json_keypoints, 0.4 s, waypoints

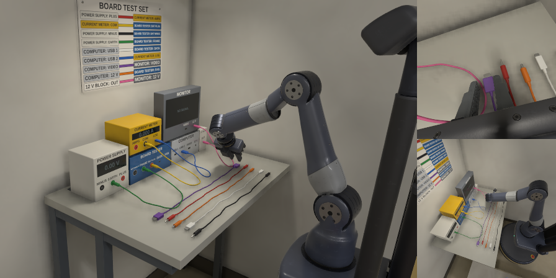R 508 -203 48, 0 -67 -74, -100 0 0, 25. Base. Camera -85 1008 569, 49 -81 -32, -85 -53 6
{"arm": {"points": [507.9, -122.2, 136.5, 530.7, -202.7, 47.6, 485.8, -202.9, 47.6]}, "base": [0.0, 0.0, 0.000]}

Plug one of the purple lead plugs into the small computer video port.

{"arm": {"points": [508.8, -122.3, 133.3, 532.0, -202.6, 44.3, 487.1, -203.0, 44.3]}, "base": [0.1, 0.0, 0.000]}
